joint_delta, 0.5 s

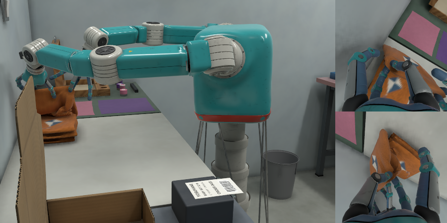R joints 98 10 -75 54 72 -71 -33, 606 80 170, 45 14 -88, -20 98 6, 0, tips 0 -5 123, 76 0 122, 0 8 124, -83 0 119. L joints 81 31 -54 41 -87 58 -59, 728 141 172, 44 -50 -74, 8 -80 59, 2, tips 0 6 122, 40 0 123, 0 -10 123, -75 0 122. Torso joints 386. Base. Camera -21 1344 484, 19 -94 -28, -98 -20 0

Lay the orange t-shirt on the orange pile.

R481484501508484531528499t500528477i500500500m500461462r498500498 L482518494516504520487498t500474478i501500500m500537466r500500500 B500500500
